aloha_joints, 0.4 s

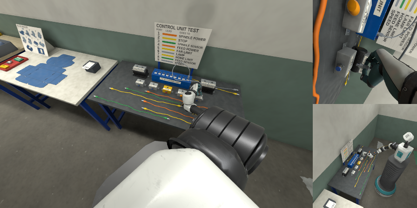R joints -16 42 71 -38 -61 39, 244 -707 85, -46 -81 -38, 87 -50 1, 3, tips 17 34 106, 18 59 108, 7 46 62, -10 44 55, -22 42 50. Torso joints 438. Base. Head -40 55. Camera 45 -53 730, 44 -37 -82, -65 -76 0
[-0.280, 0.733, 1.243, -0.670, -1.073, 0.685, 0.03, 0.017, 0.034, 0.106, 0.018, 0.059, 0.108, 0.007, 0.046, 0.062, -0.010, 0.044, 0.055, -0.022, 0.042, 0.050, 0.438, 0.000, 0.000, 0.000, -0.707, 0.959]

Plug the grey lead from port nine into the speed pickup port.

[-0.258, 0.698, 1.166, -0.805, -1.042, 0.793, 0.00, 0.019, 0.046, 0.100, 0.020, 0.047, 0.102, 0.007, 0.045, 0.061, -0.010, 0.043, 0.055, -0.022, 0.042, 0.050, 0.438, 0.000, 0.000, 0.000, -0.704, 0.959]
